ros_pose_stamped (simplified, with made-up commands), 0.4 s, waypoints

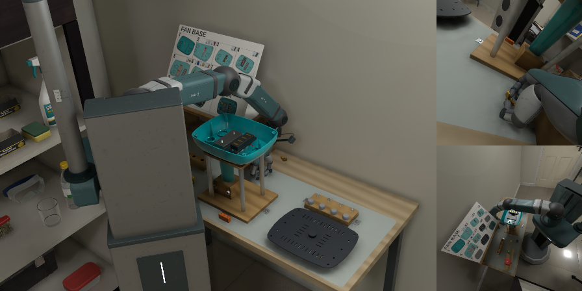R 314 -406 -5, -11 -7 -99, -42 91 -2, 3, tips 17 33 106, 18 58 107, 6 43 75. Base. Camera -1262 -63 1194, 83 -10 -54, -16 -98 -7
pose: {position: {x: 0.3135, y: -0.4060, z: -0.0046}, orientation: {x: 0.212, y: -0.975, z: 0.024, w: 0.061}}
gripper: {position: 0.0028}
thumb: {thumb_x: 0.0174, thumb_y: 0.0331, thumb_z: 0.1064}
index: {index_x: 0.0183, index_y: 0.0583, index_z: 0.1074}
middle: {middle_x: 0.0062, middle_y: 0.0435, middle_z: 0.0746}
base: {forward: 0.0000, left: 0.0000, turn_left: 0.000}

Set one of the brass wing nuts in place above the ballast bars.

pose: {position: {x: 0.3136, y: -0.4061, z: -0.0053}, orientation: {x: 0.211, y: -0.975, z: 0.025, w: 0.063}}
gripper: {position: 0.0003}
thumb: {thumb_x: 0.0182, thumb_y: 0.0386, thumb_z: 0.1040}
index: {index_x: 0.0195, index_y: 0.0525, index_z: 0.1057}
middle: {middle_x: 0.0063, middle_y: 0.0436, middle_z: 0.0695}
base: {forward: -0.0005, left: 0.0000, turn_left: 0.000}
